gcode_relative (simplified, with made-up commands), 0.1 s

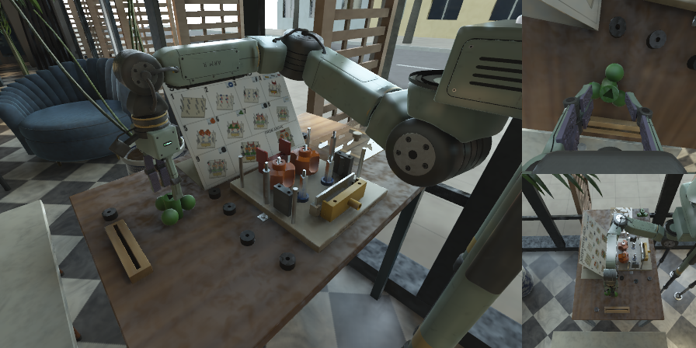R 625 309 87, 0 0 -100, -99 -16 0, 54. Base. Camera 131 457 422, 64 -55 -54, -66 -75 -1

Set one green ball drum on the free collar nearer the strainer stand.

G91 G1 X0.0 Y0.0 Z-6.1 A0.0 B0.0 C0.0 S50.5
